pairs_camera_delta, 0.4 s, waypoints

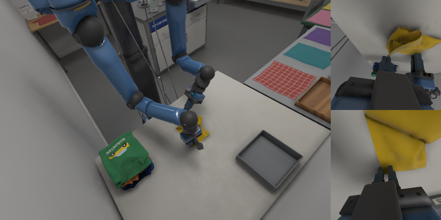R 141 171 835, 20 59 79, 83 -53 19, 16. L 115 -1 879, -38 79 49, 53 61 -59, 1. Base. Camera 796, -16 -61 -78

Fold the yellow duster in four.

R: position x=-5 y=+2 z=-2 rotation rx=-0.3 ry=-0.4 rz=+0.2 grip=+16 | L: grip=-1 | base forward=+0 left=+0 turn_left=+0.0
